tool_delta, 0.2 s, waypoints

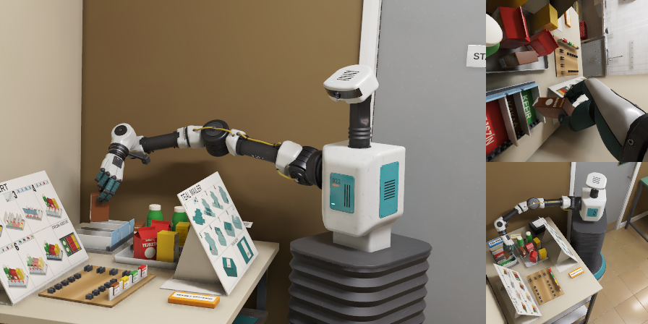R -434 437 2091, -51 85 -12, 36 9 -93, 23, tips 15 28 124, 23 66 125, 6 66 125, -10 43 56, -22 42 51. Base. Camera 1470, 1 14 99, 100 -5 0

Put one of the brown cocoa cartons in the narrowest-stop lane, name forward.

R496493502505501506486t502517495i499492498m500492497r500499500l501500500 B499500500
